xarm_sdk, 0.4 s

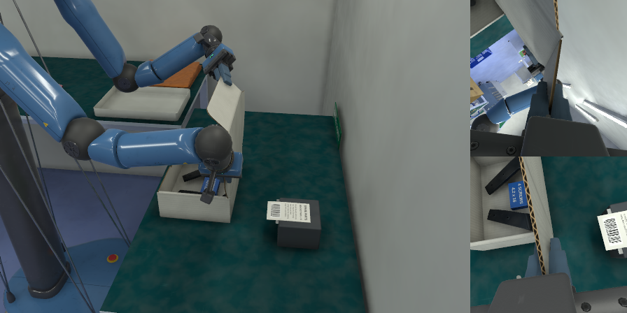R 634 -194 200, 1 61 -79, 100 0 1, 7. L 592 90 330, 34 -88 -32, 68 0 73, 6. Base. Camera 763 -1019 802, -11 83 -55, 99 13 0
right.set_servo_cartesian([634.0, -193.8, 199.8, 179.4, -37.9, 90.1])
right.set_gripper_position(60)
left.set_servo_cartesian([592.1, 89.9, 329.6, 113.6, 37.0, 35.9])
left.set_gripper_position(58)
base.move(0.0, 0.0, 0.0)

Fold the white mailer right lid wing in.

right.set_servo_cartesian([634.3, -193.8, 199.4, 179.9, -37.9, 89.7])
right.set_gripper_position(44)
left.set_servo_cartesian([578.6, 89.3, 303.1, 97.2, 13.4, 28.3])
left.set_gripper_position(34)
base.move(0.1, -0.1, 0.0)
